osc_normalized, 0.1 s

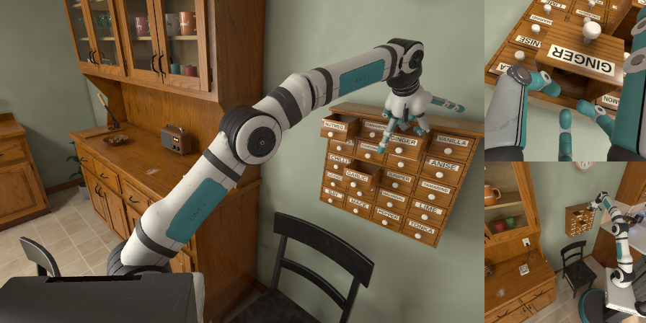R 394 -711 484, 36 -53 -77, 93 16 32, 32, tips 0 -24 132, 112 -37 130, 14 20 133, -14 19 132, -110 -36 132. Camera -329 -195 709, 91 -3 -42, -3 -100 0

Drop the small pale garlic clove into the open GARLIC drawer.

[0.000, 0.000, 0.000, 0.000, 0.000, 0.000, 0.60, 0.000, 0.000, 0.000, 0.000, 0.000, 0.000, 0.000, 0.000, 0.000, 0.000, 0.000, 0.000, 0.000, 0.000, 0.000]
